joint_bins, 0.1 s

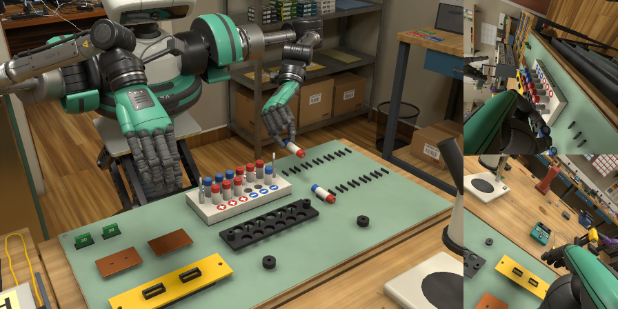R joints 120 50 -85 100 78 -83 49, 573 -177 1091, 0 0 -100, 100 2 0, 96, tips 15 -12 123, 21 106 124, 4 106 125, -13 107 122, -28 104 102. L joints 56 90 -38 138 99 -47 -53, 433 190 974, 56 2 -83, -4 100 0, 5, tips 15 -32 125, 15 -60 126, 7 -44 66, -10 -41 58, -21 -41 53. Torso joints 195. Base. Camera 1207 -392 1475, -76 43 -49, 50 87 -3

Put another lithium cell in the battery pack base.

128 128 128 128 128 128 128 255 128 128 128 128 128 128 128 128 128 128 128 128 128 128 128 129 128 129 128 129 127 128 0 128 127 128 128 129 128 128 128 128 128 128 127 128 128 128 128 128 128 128
